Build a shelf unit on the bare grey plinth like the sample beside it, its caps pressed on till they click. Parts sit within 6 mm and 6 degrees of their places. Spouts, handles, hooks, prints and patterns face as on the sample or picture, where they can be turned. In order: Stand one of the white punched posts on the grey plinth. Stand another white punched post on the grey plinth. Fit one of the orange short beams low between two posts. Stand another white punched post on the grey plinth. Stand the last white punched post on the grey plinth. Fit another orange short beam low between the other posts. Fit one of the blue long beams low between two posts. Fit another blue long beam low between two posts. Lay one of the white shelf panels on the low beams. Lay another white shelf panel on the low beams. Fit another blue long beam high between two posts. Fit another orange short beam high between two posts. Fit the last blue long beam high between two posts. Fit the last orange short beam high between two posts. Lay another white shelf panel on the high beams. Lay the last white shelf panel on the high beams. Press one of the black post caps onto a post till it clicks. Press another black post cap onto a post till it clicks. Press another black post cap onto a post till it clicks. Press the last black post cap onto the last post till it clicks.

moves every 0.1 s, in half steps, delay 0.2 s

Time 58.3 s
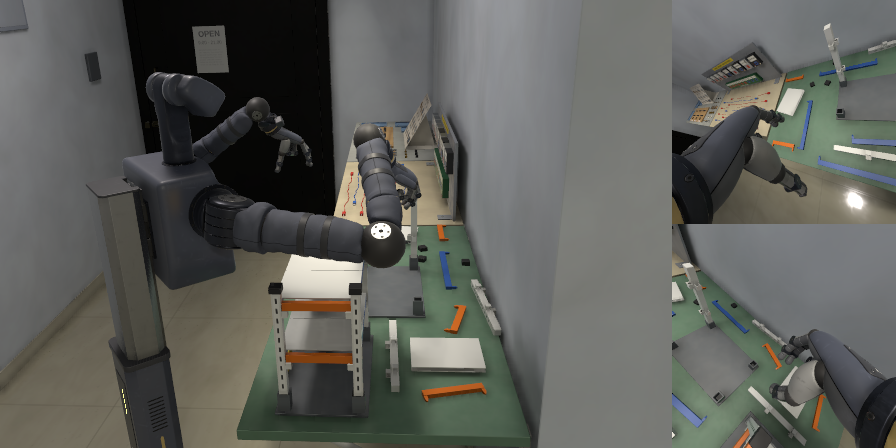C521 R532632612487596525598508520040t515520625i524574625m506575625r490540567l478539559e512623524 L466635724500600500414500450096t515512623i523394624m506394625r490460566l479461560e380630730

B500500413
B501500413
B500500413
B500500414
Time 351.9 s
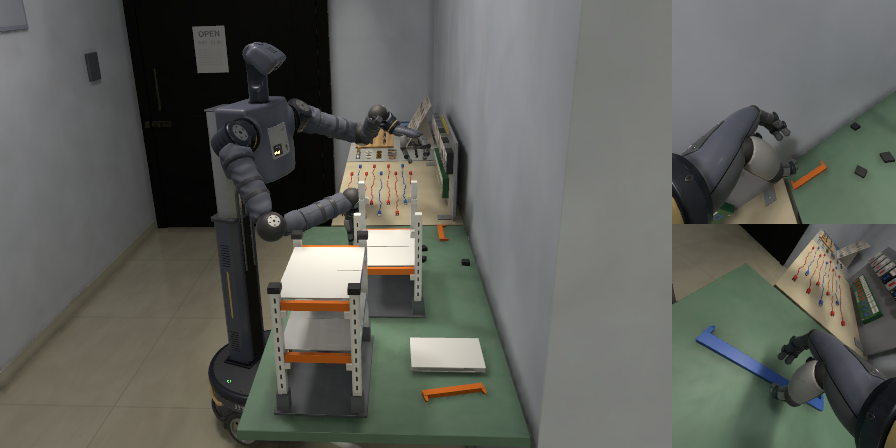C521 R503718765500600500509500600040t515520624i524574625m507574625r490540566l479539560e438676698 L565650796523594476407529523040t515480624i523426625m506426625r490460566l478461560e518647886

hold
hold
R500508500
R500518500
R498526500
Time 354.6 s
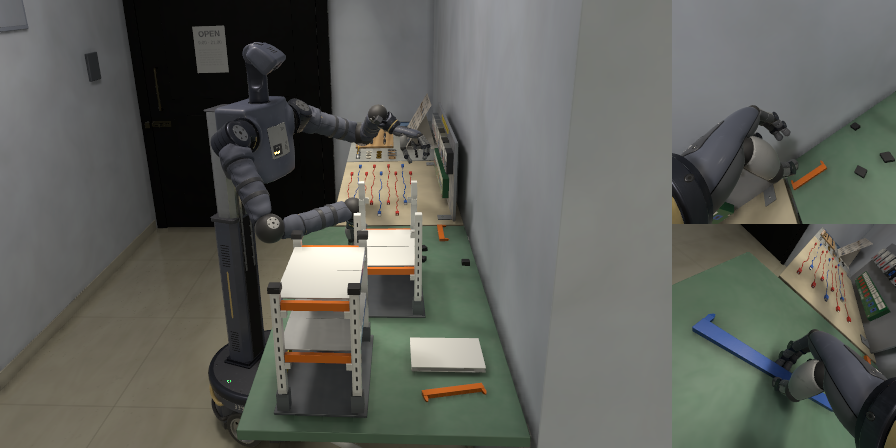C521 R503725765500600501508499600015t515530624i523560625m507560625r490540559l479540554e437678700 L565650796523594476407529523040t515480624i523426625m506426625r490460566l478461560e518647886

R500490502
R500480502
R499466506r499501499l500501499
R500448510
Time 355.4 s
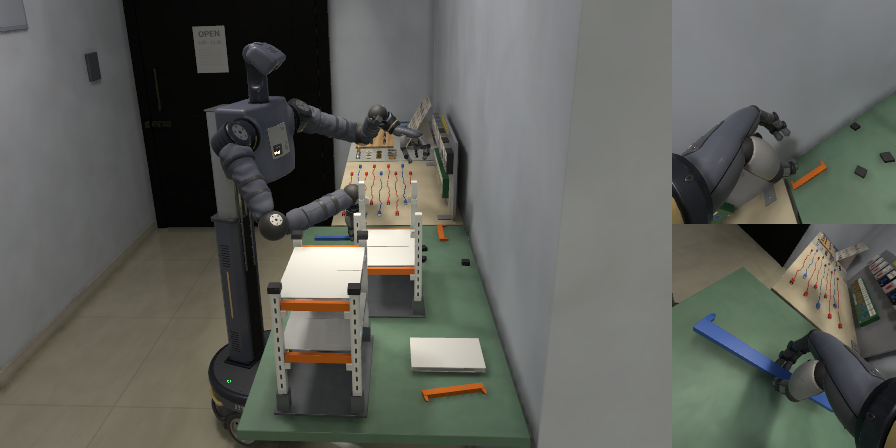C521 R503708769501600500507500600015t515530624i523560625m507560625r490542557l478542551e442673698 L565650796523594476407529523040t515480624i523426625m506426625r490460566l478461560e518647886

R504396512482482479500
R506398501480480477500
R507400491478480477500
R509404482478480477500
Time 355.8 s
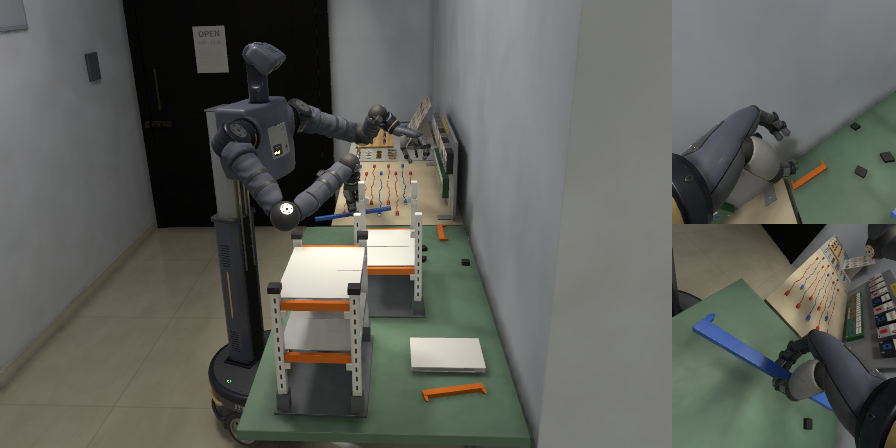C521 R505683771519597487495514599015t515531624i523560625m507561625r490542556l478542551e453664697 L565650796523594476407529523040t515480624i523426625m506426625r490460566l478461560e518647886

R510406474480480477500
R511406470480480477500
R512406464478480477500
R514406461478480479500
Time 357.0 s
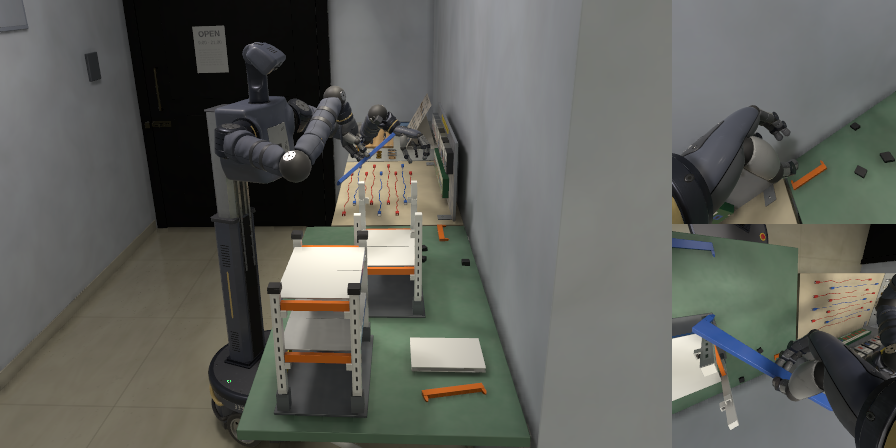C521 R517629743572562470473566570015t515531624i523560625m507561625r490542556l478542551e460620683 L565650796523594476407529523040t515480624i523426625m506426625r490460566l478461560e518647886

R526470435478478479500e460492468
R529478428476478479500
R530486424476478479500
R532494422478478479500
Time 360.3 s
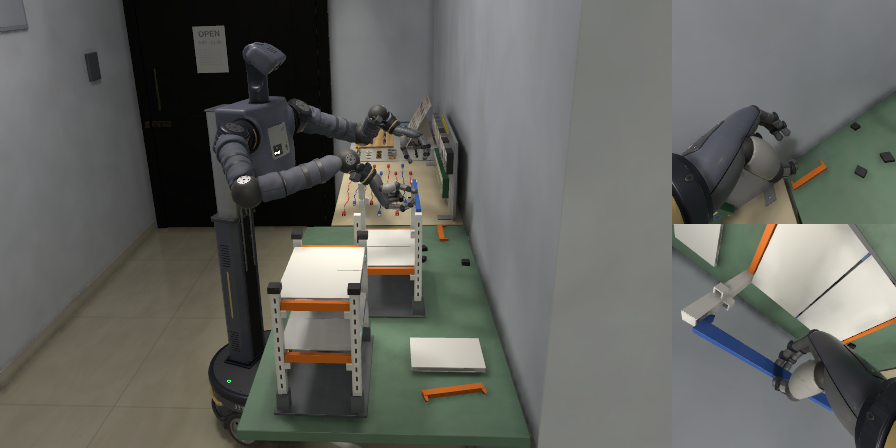C521 R549652682600502493498600501015t515531624i523560625m506561625r490543556l478542551e427637668 L565650796523594476407529523040t515480624i523426625m506426625r490460566l478461560e518647886

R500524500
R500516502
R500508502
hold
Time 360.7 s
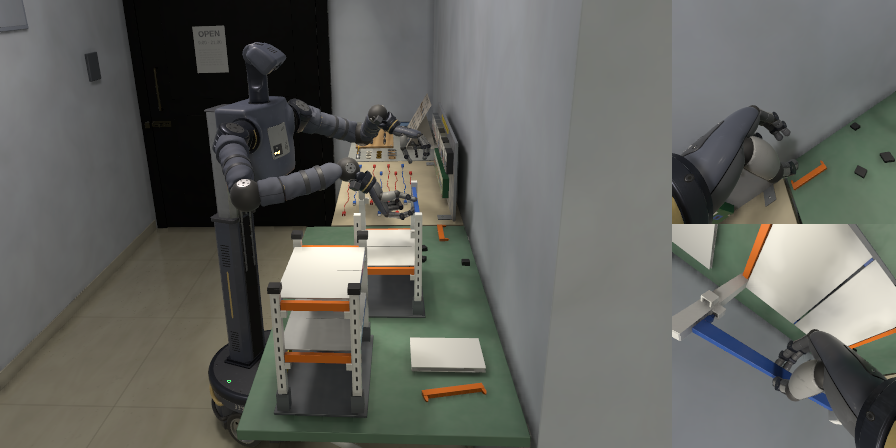C521 R549657682600502493498600502015t515531624i523560625m506561625r490543556l478542551e427640668 L565650796523594476407529523040t515480624i523426625m506426625r490460566l478461560e518647886

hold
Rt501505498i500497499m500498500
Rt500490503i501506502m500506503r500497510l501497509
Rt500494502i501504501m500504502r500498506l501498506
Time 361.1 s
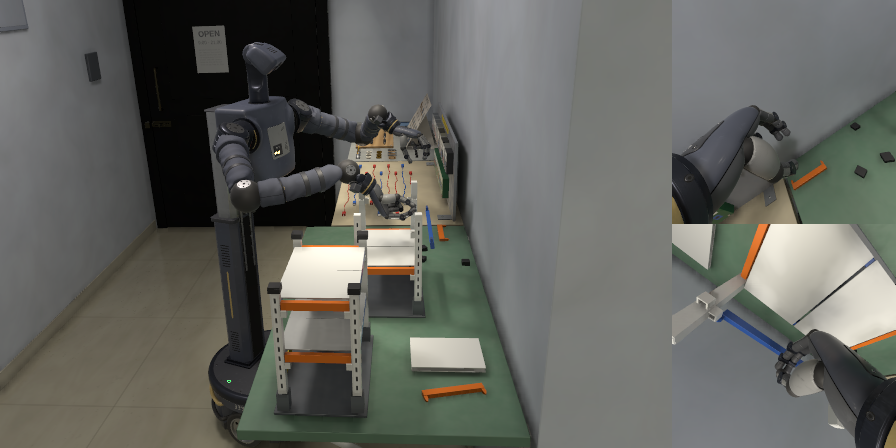C521 R549657683600502493498600501000t516544621i522554623m506553622r490543556l478542551e427640668 L565650796523594476407529523040t515480624i523426625m506426625r490460566l478461560e518647886

Rt500492502i501506501m500506502r500499504l500499504
Rt500489501i500510501m500510501r500500502l500500502
Rt499483501i500515501m500515501l500499503
Rt499485501i500513501m500513501r500500502
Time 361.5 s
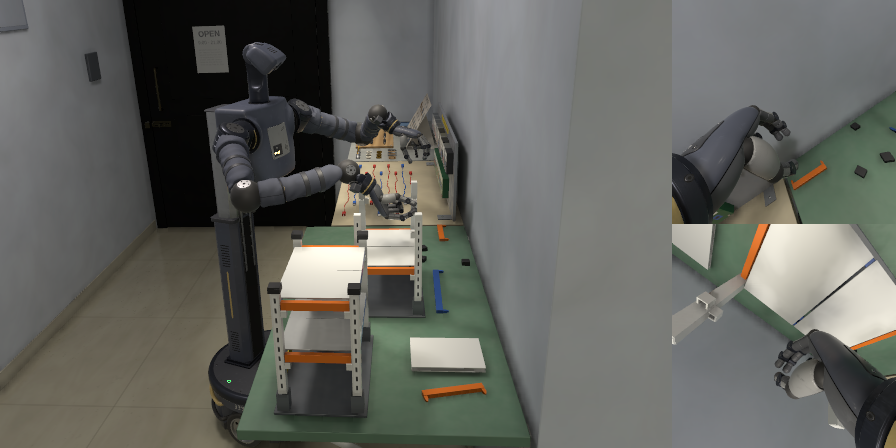C521 R549657683600502493498600501008t516536623i524560624m506559624r490541563l478540557e427640668 L565650796523594476407529523040t515480624i523426625m506426625r490460566l478461560e518647886

Ri500507500r500500502
hold
hold
hold
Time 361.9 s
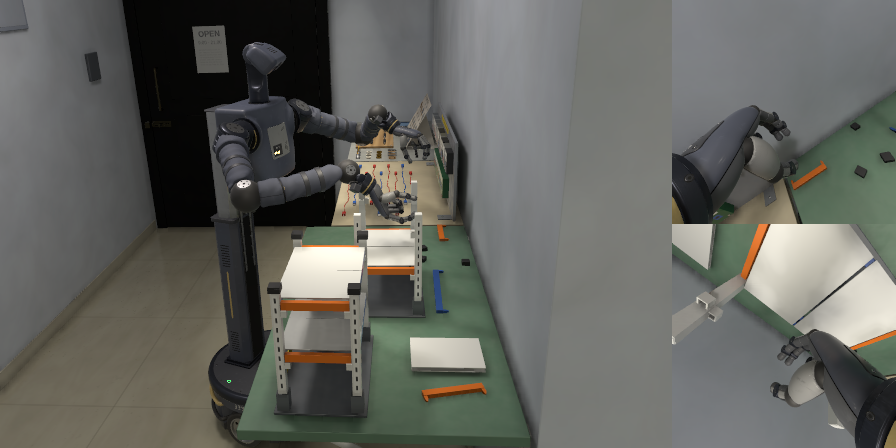C521 R549657683600502493498600501039t514520624i524574625m506574626r490541566l478539560e427640668 L565650796523594476407529523040t515480624i523426625m506426625r490460566l478461560e518647886

hold
R496496501500504502500
R490490504501506504500
R477478510501508504500
R465466512499512504500
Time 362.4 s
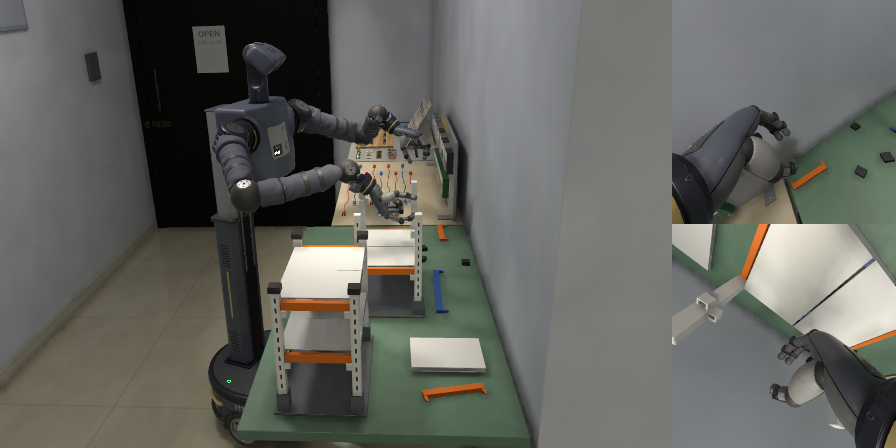C521 R548657683600503491497600502040t514519624i524574625m506574626r490541566l478539560e427639668 L565650796523594476407529523040t515480624i523426625m506426625r490460566l478461560e518647886

R454454517499516506500
R449448520501518506500
R450450518501518506500
R460460515501514506500
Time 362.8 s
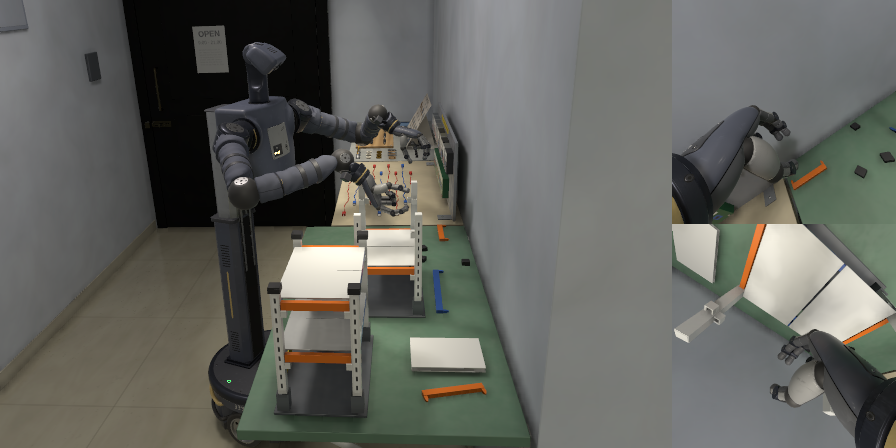C521 R540649685598507482493600502040t514519624i524574625m506574626r490541566l478539560e425635667 L565650796523594476407529523040t515480624i523426625m506426625r490460566l478461560e518647886

R475474510501510504500
R489486506500508502500
R496494503
hold
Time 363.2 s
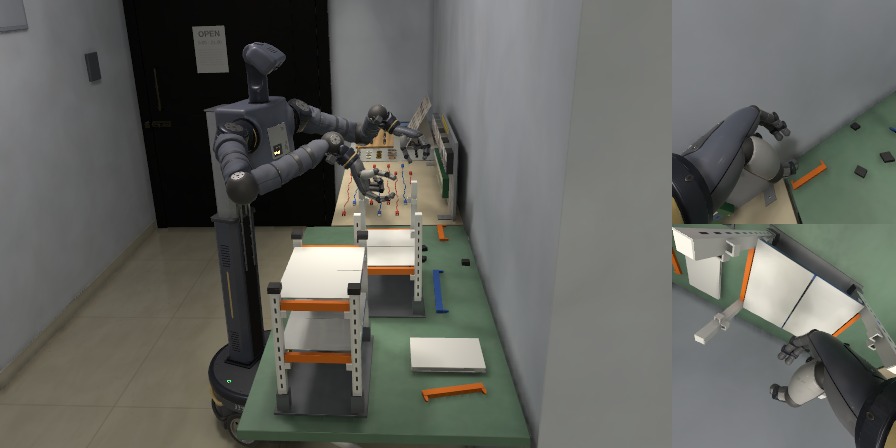C521 R532642688596510472490599503040t514519624i524574625m506574626r490541566l478539560e425633666 L565650796523594476407529523040t515480624i523426625m506426625r490460566l478461560e518647886

hold
hold
R500490500e500488500 L500490500e500490502
R500476500e500472500 L500476500e500474502
R498460500e502460500 L500460502e500462500
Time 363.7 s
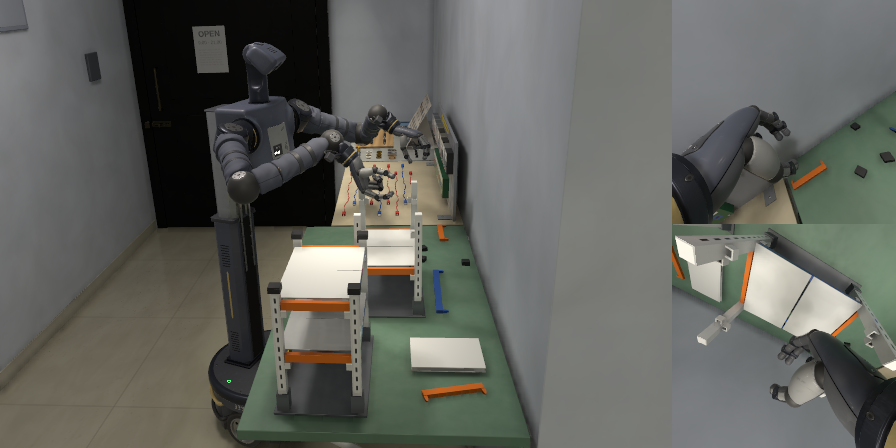C521 R532641688595511471490599503040t514519624i524574625m506574626r490541566l478539560e426632666 L565650796523594476407529523040t515480624i523426625m506426625r490460566l478461560e518646886

R498450500e504456499 L498450500e502458498
R498450500e504456501 L498450500e502458498
R500456500e502458502 L500456500e500458500
R500460500e502458500 L500460500e500458500
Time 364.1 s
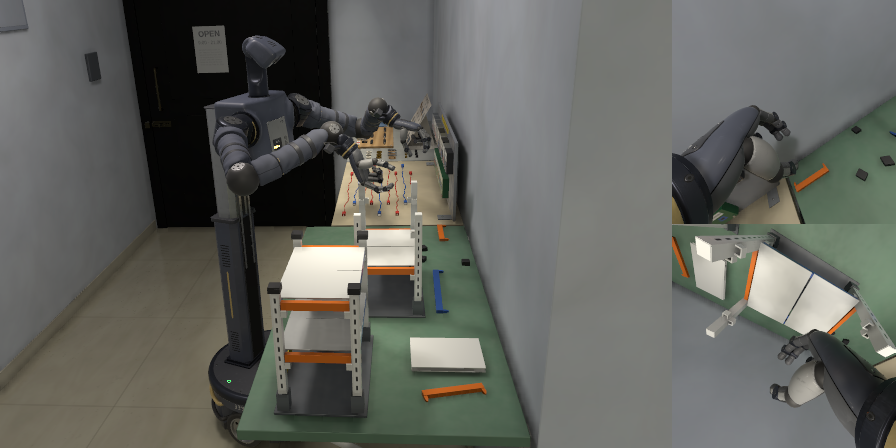C521 R532632688595511471490599503040t514519624i524574625m506574626r490541566l478539560e426623666 L565641796523594476407529523040t515480624i523426625m506426625r490460566l478461560e519637885

R500462500e502460500 L500462500e500460500
R500462500e502462500 L500462500e500462500
R500464500e502464502 L500464500e498464500
R500476500e498468500 L500476500e494468503
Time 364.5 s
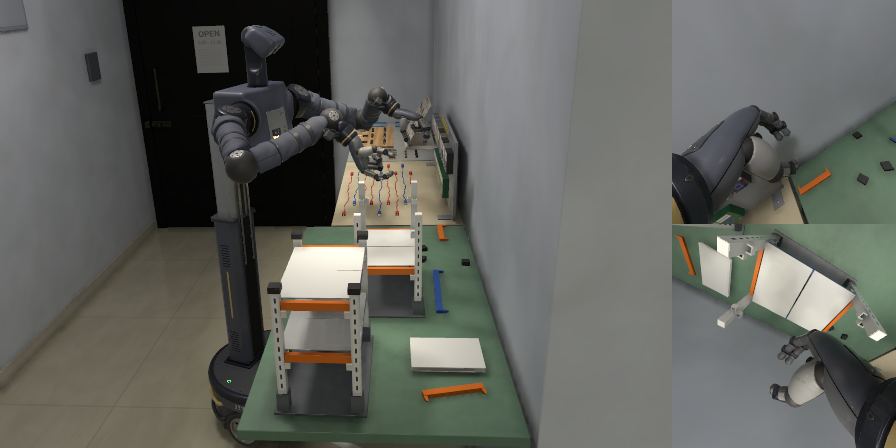C521 R532623688595511471490599503040t514519624i524574625m506574626r490541566l478539560e426614666 L565632796523594476407529523040t515480624i523426625m506426625r490460566l478461560e519629885

hold
hold
hold
hold
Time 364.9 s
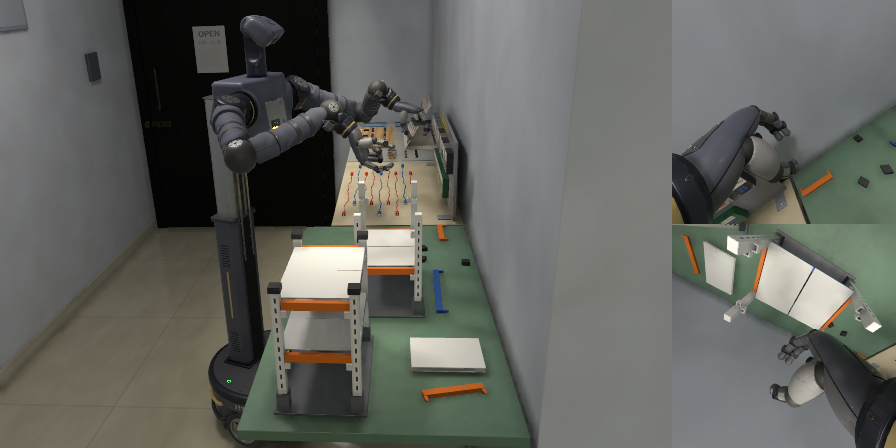C521 R532619688595511471490599503040t514519624i524574625m506574626r490541566l478539560e425610666 L565628796523594476407529523040t515480624i523426625m506426625r490460566l478461560e518625886

hold
B500500499
B500500493
B500500483
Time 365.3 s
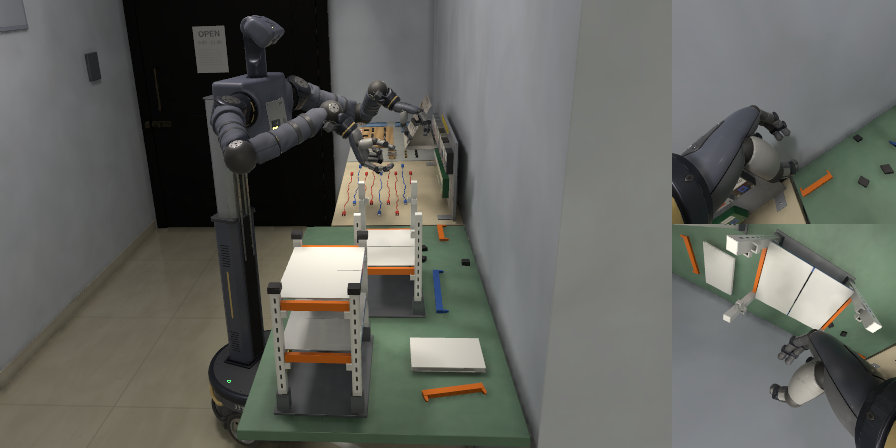C521 R532619688595511471490599503040t514519624i524574625m506574626r490541566l478539560e425610666 L565628796523594476407529523040t515480624i523426625m506426625r490460566l478461560e518625886

B500500472
R497500496 B500500462
L497498494 B500500454
R495500497 B500500446
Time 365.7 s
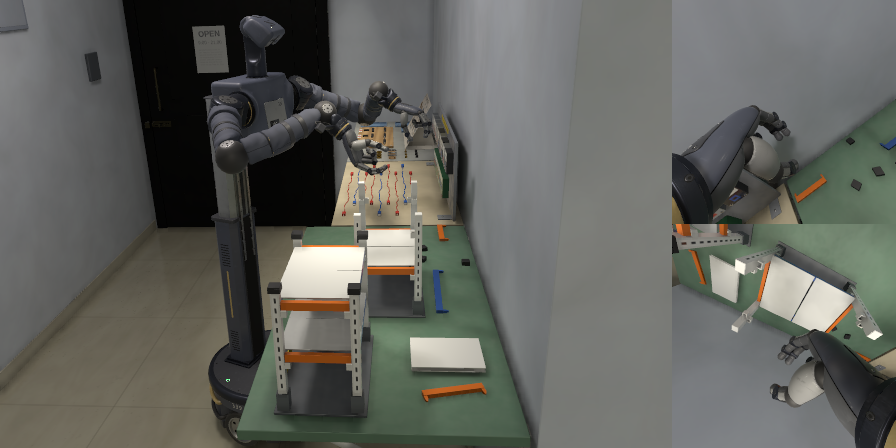C521 R523619679593511464490599504040t514519624i524574625m506574626r490541566l478539560e415610666 L565628785521594474409529529040t515480624i523426625m506426625r490460566l478461560e524625878

B500500439
L500500500 B500500433
B500500428
R498498498500502500500 L498500498 B500500423
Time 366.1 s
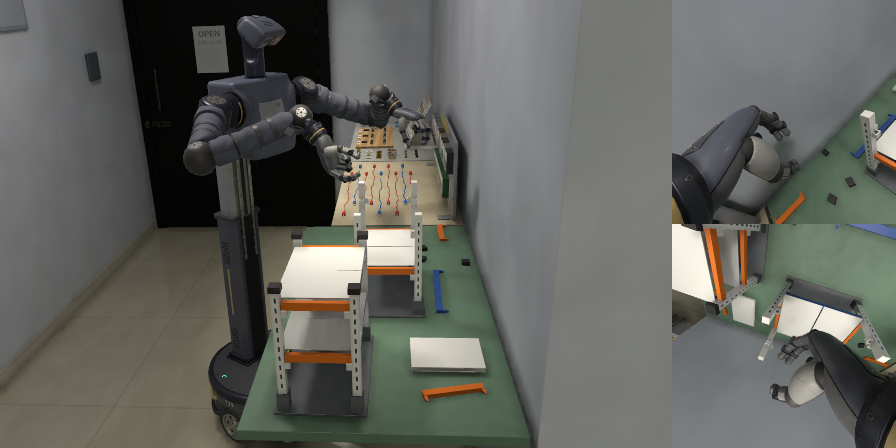C521 R495619659583511446491599506040t514519624i524574625m506574626r490541566l478539560e390610667 L557628753515594470417529548040t515480624i523426625m506426625r490460566l478461560e536625856

B500500420
B500500419
B500500420
B500500421
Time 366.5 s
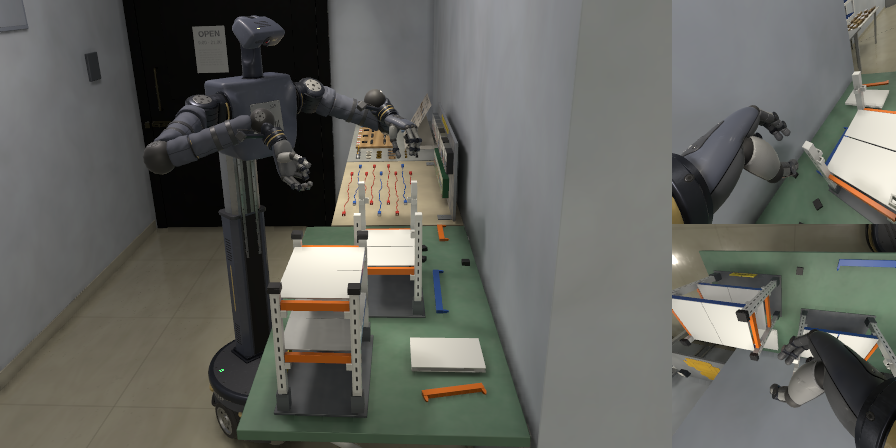C521 R458619643567511427493599508040t514519624i524574625m506574626r490541566l478539560e359610677 L541628720508594467431529566040t515480624i523426625m506426625r490460566l478461560e545625825

B500500423
R500500502 B500500426
B500500432
B500500438
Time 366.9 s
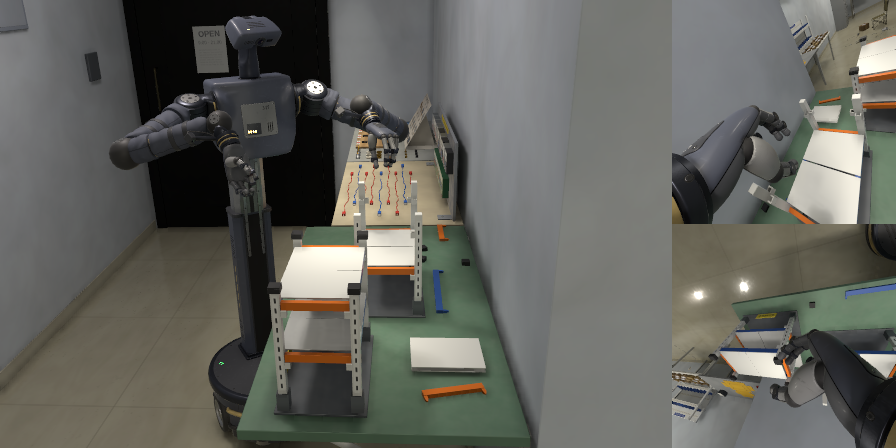C521 R424619638551511415495599509040t514519624i524574625m506574626r490541566l478539560e331610693 L521628696501594467445529579040t515480624i523426625m506426625r490460566l478461560e546625794

B500500445
B500500452
R504498501 L502500502 B500500462
L504500501 B500500471
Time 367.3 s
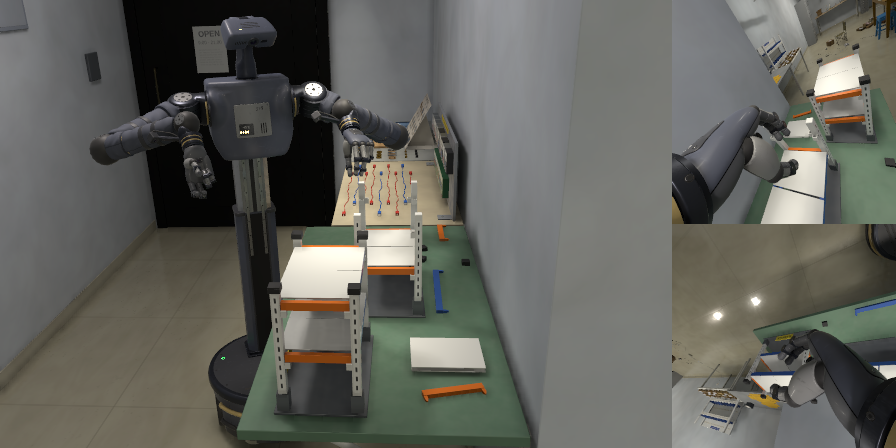C521 R396619638536511407497599510040t514519624i524574625m506574626r490541566l478539560e313610708 L501628679495594467460529587040t515480624i523426625m506426625r490460566l478461560e543625771

L504500501 B500500481
B500500490
R504500499500498502500 L503500504 B504500498
B513500501
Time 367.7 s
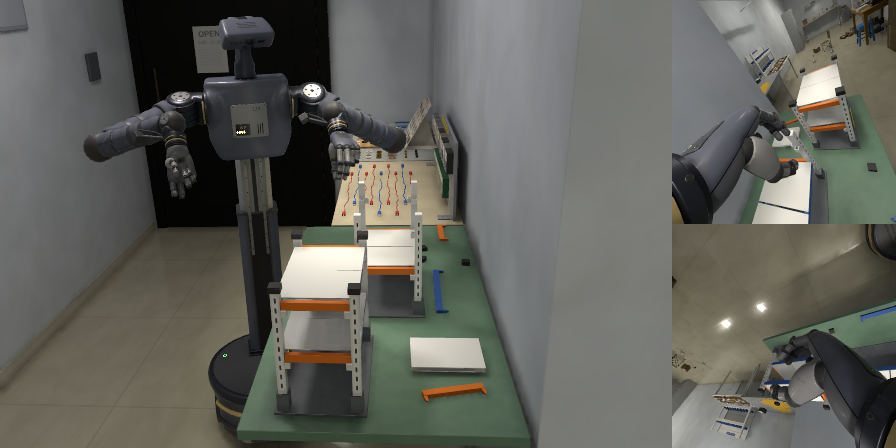C521 R386619639530511405497599510040t514519624i524574625m506574626r490541566l478539560e307610715 L493628673493594467465529589040t515480624i523426625m506426625r490460566l478461560e540625763

R504502497500500500500 B526500501
L502504489 B538500501
B547500500
R500506488 B555500500
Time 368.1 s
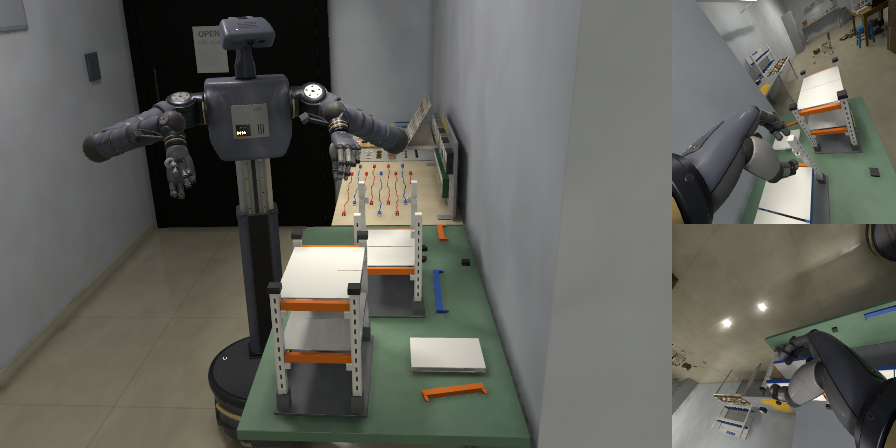C521 R388618631531510405497599510040t514519624i524574625m506574626r490541566l478539560e310610704 L496627665493594467465529589040t515480624i523426625m506426625r490460566l478461560e543625754

B560500500
B563500501
B563500500
B562500500
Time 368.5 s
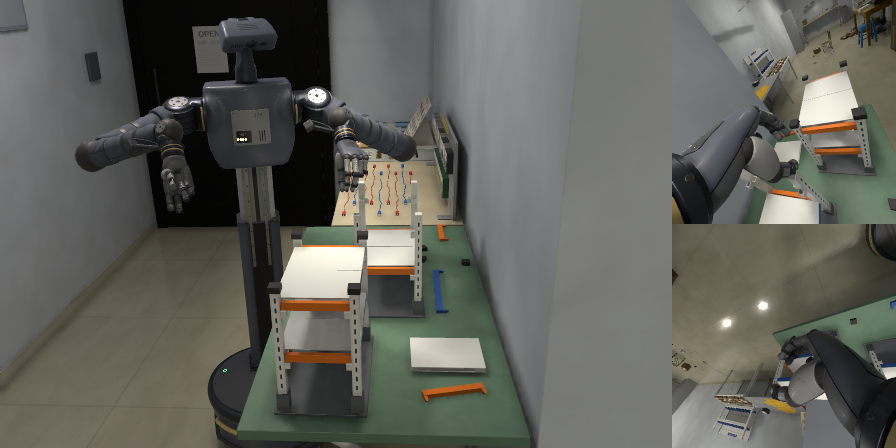C521 R393619601531511405497599510040t514519624i524574625m506574626r490541566l478539560e314610679 L501628636493594467465529589040t515480624i523426625m506426625r490460566l478461560e547625729

B557500500
B550500501
B541500500
B531500500
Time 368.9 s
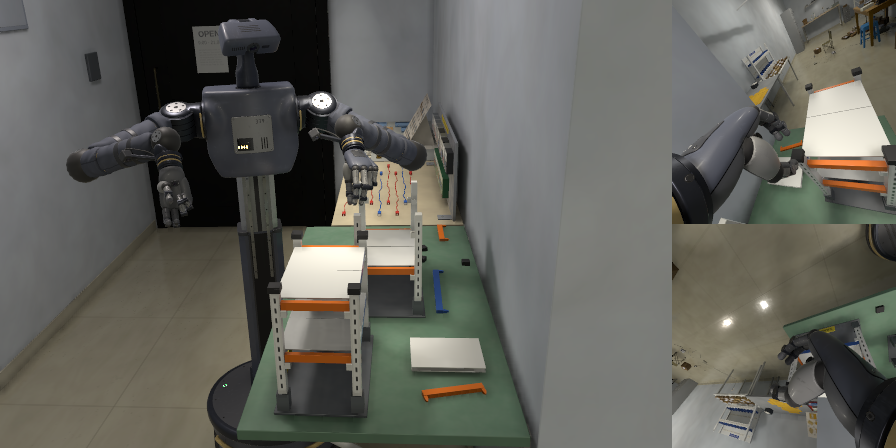C521 R397620579531511405497599511040t514519624i524574625m506574626r490541566l478539560e318610655 L505629613493594468465528589040t515480624i523426625m506426625r490460566l478461560e551625704

B519500500
hold
B501500503
B499500509
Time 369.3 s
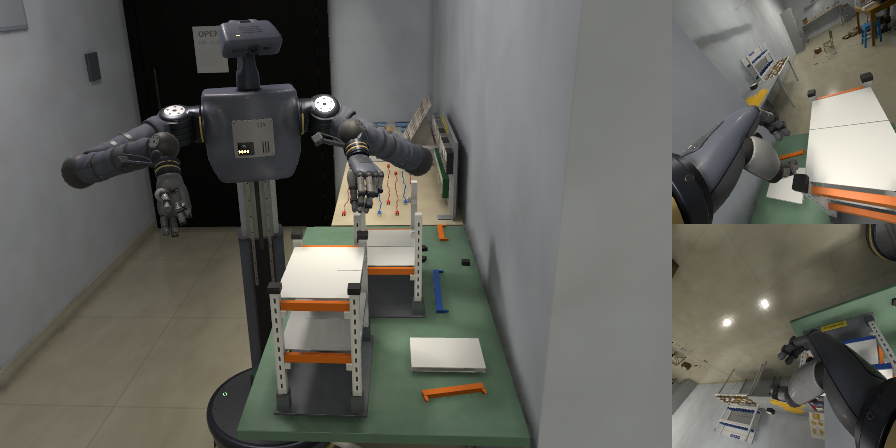C521 R399620570531511405497599510040t514519624i524574625m506574626r490541566l478539560e320610646 L507629604493594468465528589040t515480624i523426625m506426625r490460566l478461560e553625695

B500500515
B500500521
R505502495 B500500526
L502502500 B500500532
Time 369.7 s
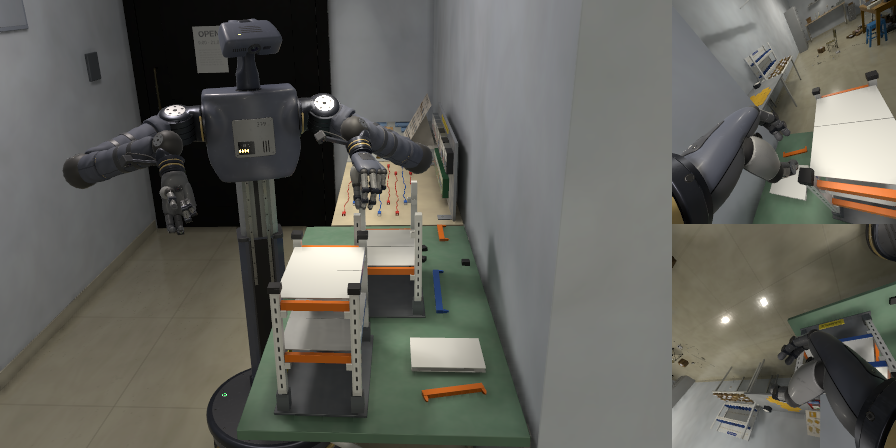C521 R405619570534511407496599510040t514519624i524574625m506574626r490541566l478539560e324610642 L511628609495594467462529588040t515480624i523426625m506426625r490460566l478461560e554625701

B500500537
B500500542
B500500546
R502500500 L502500500 B500500551
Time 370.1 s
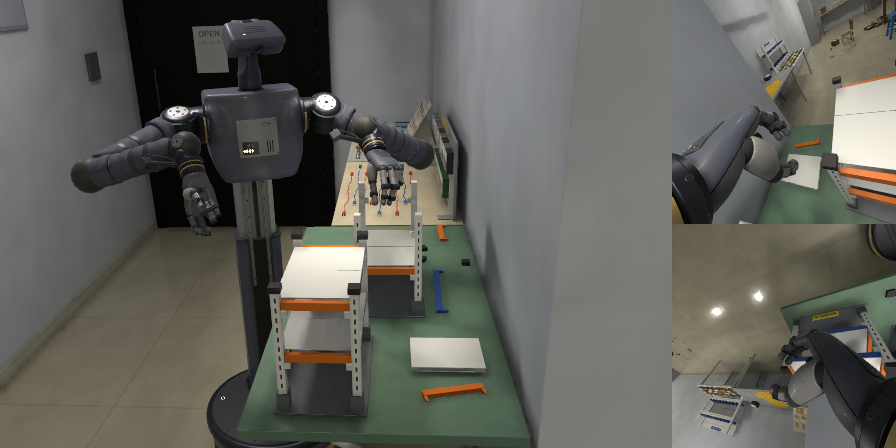C521 R423619569544511411495599509040t514519624i524574625m506574626r490541566l478539560e335610631 L524628619498594466452529583040t515480624i523426625m506426625r490460566l478461560e557625715

B500500556
L502500502 B500500560
B500500564
B500500568
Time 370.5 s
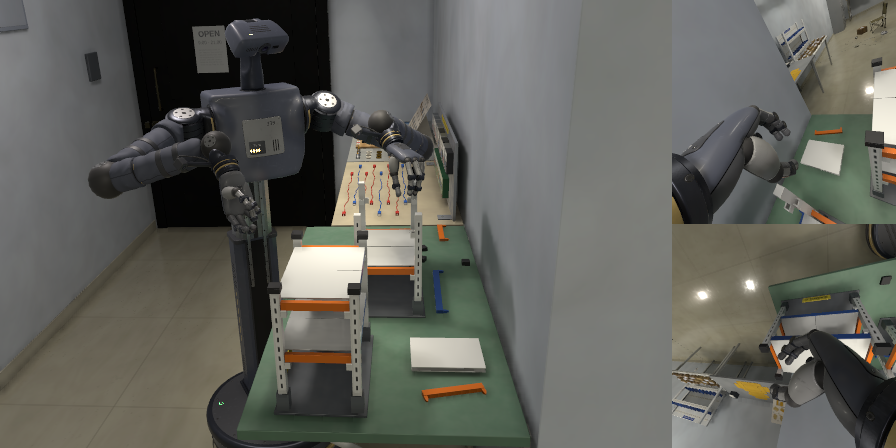C521 R451619571558511420494599509040t514519624i524574625m506574626r490541566l478539560e353610618 L543628637504594467439529574040t515480624i523426625m506426625r490460566l478461560e559624738

R500500502 B500500571
L500500500500498500500 B500500574
B500500577
R500498502 B500500580
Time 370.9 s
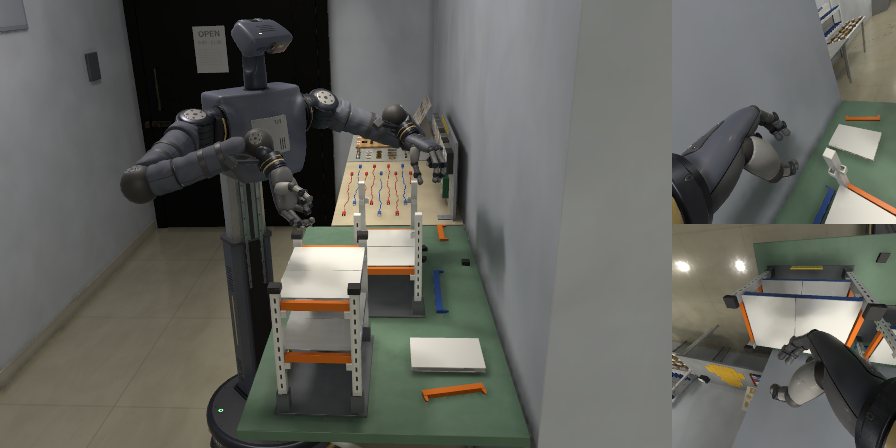C521 R485619580574511434492599507040t514519624i524574625m506574626r490541566l478539560e380610605 L561628665511594468425529559040t515480624i523426625m506426625r490460566l478461560e555625766

R500498502 B500500582
B500500583
B500500584
L498500502 B500500586
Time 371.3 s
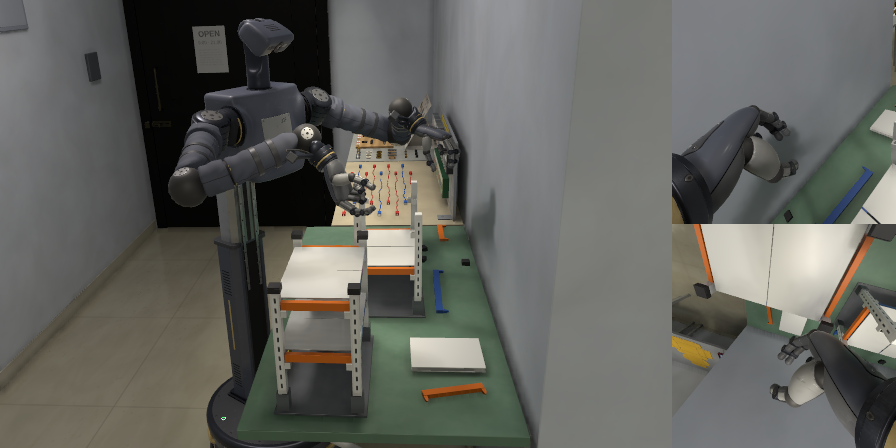C521 R521619600588511454490599505040t514519624i524574625m506574626r490541566l478539560e413610598 L574628700518594472412529539040t515480624i523426625m506426625r490460566l478461560e544625797

B500500587
B500500587
B500500586
B500500585
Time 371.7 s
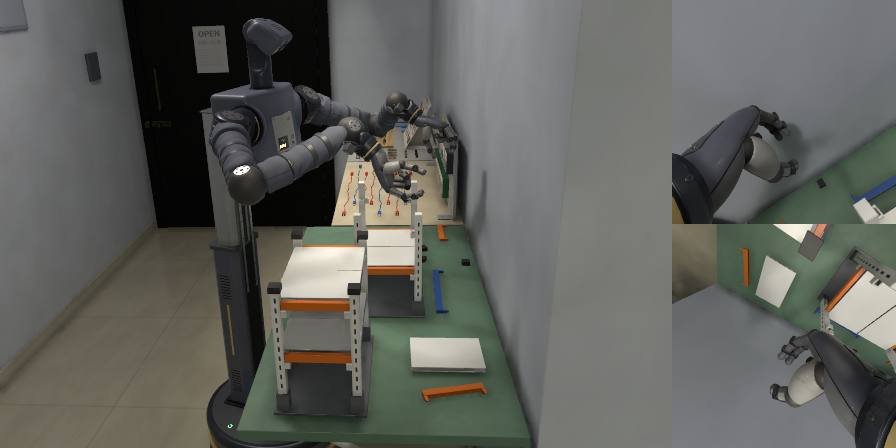C521 R553619629597511478490599502040t514519624i524574625m506574626r490541566l478539560e449610600 L578628740525594478405529515040t515480624i523426625m506426625r490460566l478461560e524625826

B500500584
R498500500 B500500583
B500500582
L500498500 B500500580
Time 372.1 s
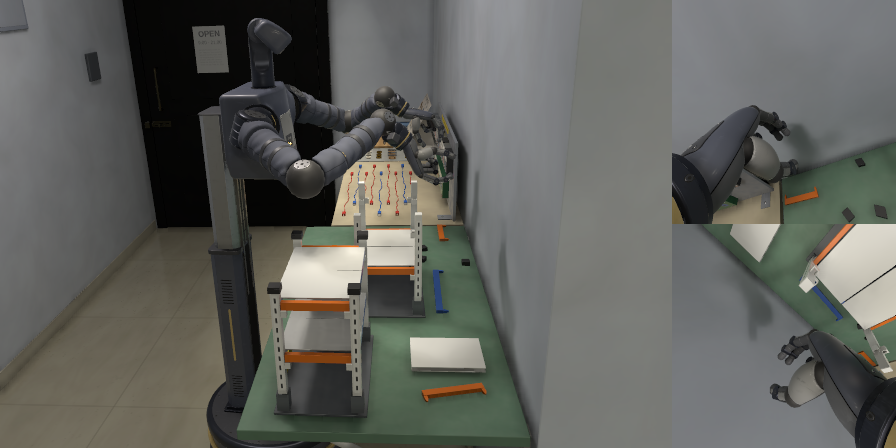C521 R577619670599511506489599499040t514519624i524574625m506574626r490541566l478539560e482610610 L570628783530594486405529487040t515480624i523426625m506426625r490460566l478461560e498625848

B500500577
B500500573
B500500570
B500500567
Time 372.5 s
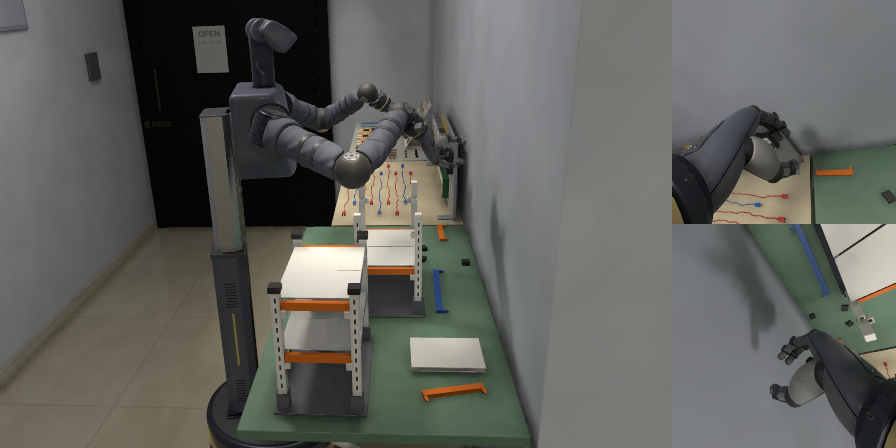C521 R587619702596511526490599497040t514519624i524574625m506574626r490541566l478539560e509610627 L558628811533594492410529468040t515480624i523426625m506426625r490460566l478461560e469624861

L500500498 B500500564
B500500559
R500500498 B500500555
B500500550
